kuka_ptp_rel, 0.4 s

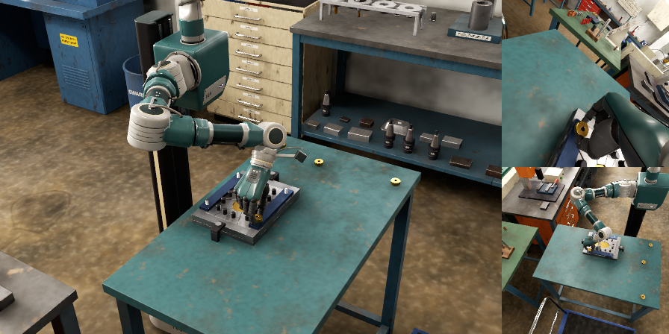R joints 104 64 -116 114 -113 104 -39, 455 -350 58, 0 0 -100, -4 -100 0, 11, tips 15 28 124, 15 63 125, 7 44 66, -9 40 59, -21 40 54. Torso joints 645. Base. Camera 1051 -1425 993, -42 74 -53, 88 48 -3

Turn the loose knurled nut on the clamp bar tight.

PTP_REL {A1 0.35, A2 -7.74, A3 -3.25, A4 -20.47, A5 28.63, A6 3.02, A7 36.23}
GRIP(0.0)
SET_thumb({thumb_x 0.8, thumb_y 1.0, thumb_z 0.6})
SET_middle({middle_x 0.1, middle_y 1.1, middle_z -1.5})
SET_ring({ring_x -0.9, ring_y 0.7, ring_z -0.3})
SET_little({little_x -0.2, little_y 0.3, little_z -1.0})
SET_torso({t1 2.9})
